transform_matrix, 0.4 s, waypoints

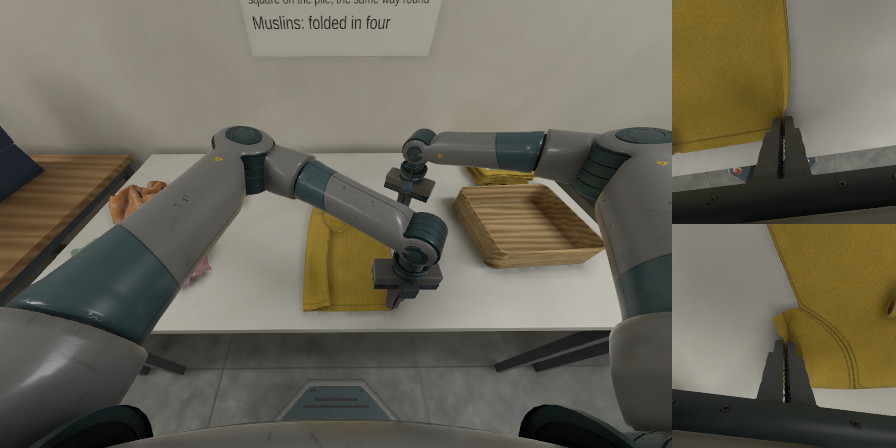R 650 -210 14, 0 0 -100, 54 84 0, 4. L 364 -142 14, 0 0 -100, -1 -100 0, 4. Base. Head 0 49. Camera 133 -2 576, 66 0 -75, 0 -100 0
right matrix: -0.842 0.540 0.002 0.650 0.540 0.842 0.003 -0.210 0.000 0.003 -1.000 0.014; gripper: 0.004
left matrix: 1.000 -0.010 -0.002 0.364 -0.010 -1.000 0.003 -0.142 -0.002 -0.003 -1.000 0.014; gripper: 0.004
base: 0.000 0.000 0.000
head: -0.001 0.850

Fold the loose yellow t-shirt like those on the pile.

right matrix: -0.859 0.513 0.000 0.651 0.513 0.859 -0.010 -0.209 -0.005 -0.008 -1.000 0.020; gripper: 0.000
left matrix: 1.000 -0.011 -0.003 0.365 -0.011 -1.000 -0.010 -0.141 -0.003 0.010 -1.000 0.019; gripper: 0.003
head: -0.001 0.848
